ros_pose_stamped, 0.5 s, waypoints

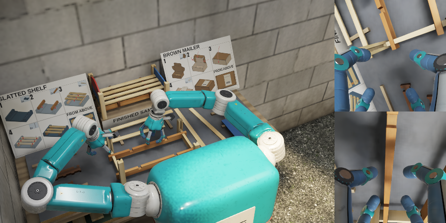R 433 74 110, 0 24 -97, -74 65 16, 49, tips 0 -31 123, 32 0 123, 0 31 123, -31 0 123. L 400 298 199, 34 -28 -90, -90 -38 -22, 71, tips 0 42 123, 43 0 123, 0 -42 123, -42 0 123. Base. Camera -669 468 1293, 69 -30 -66, -41 -91 -2
right_pose: {position: {x: 0.4329, y: 0.0737, z: 0.1103}, orientation: {x: -0.403, y: 0.907, z: 0.108, w: 0.050}}
right_gripper: {position: 0.0486}
right_thumb: {thumb_x: 0.0000, thumb_y: -0.0312, thumb_z: 0.1227}
right_index: {index_x: 0.0319, index_y: 0.0000, index_z: 0.1230}
right_middle: {middle_x: 0.0000, middle_y: 0.0308, middle_z: 0.1226}
right_ring: {ring_x: -0.0306, ring_y: 0.0000, ring_z: 0.1229}
left_pose: {position: {x: 0.4003, y: 0.2984, z: 0.1988}, orientation: {x: 0.801, y: -0.555, z: 0.226, w: 0.019}}
left_gripper: {position: 0.0709}
left_thumb: {thumb_x: 0.0000, thumb_y: 0.0421, thumb_z: 0.1227}
left_index: {index_x: 0.0425, index_y: 0.0000, index_z: 0.1228}
left_middle: {middle_x: 0.0000, middle_y: -0.0422, middle_z: 0.1231}
left_ring: {ring_x: -0.0422, ring_y: 0.0000, ring_z: 0.1230}
base: {forward: 0.0000, left: 0.0000, turn_left: 0.000}

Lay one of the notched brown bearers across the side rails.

right_pose: {position: {x: 0.4082, y: 0.0565, z: 0.1898}, orientation: {x: -0.604, y: 0.786, z: -0.014, w: 0.129}}
right_thumb: {thumb_x: 0.0000, thumb_y: -0.0317, thumb_z: 0.1223}
right_index: {index_x: 0.0317, index_y: 0.0000, index_z: 0.1230}
right_middle: {middle_x: 0.0000, middle_y: 0.0309, middle_z: 0.1227}
right_ring: {ring_x: -0.0314, ring_y: 0.0000, ring_z: 0.1228}
left_pose: {position: {x: 0.4278, y: 0.3986, z: 0.1303}, orientation: {x: 0.890, y: -0.414, z: 0.161, w: -0.103}}
left_gripper: {position: 0.0710}
left_thumb: {thumb_x: 0.0000, thumb_y: 0.0423, thumb_z: 0.1227}
left_index: {index_x: 0.0428, index_y: 0.0000, index_z: 0.1228}
left_middle: {middle_x: 0.0000, middle_y: -0.0425, middle_z: 0.1232}
base: {forward: -0.0001, left: 0.0000, turn_left: 0.000}
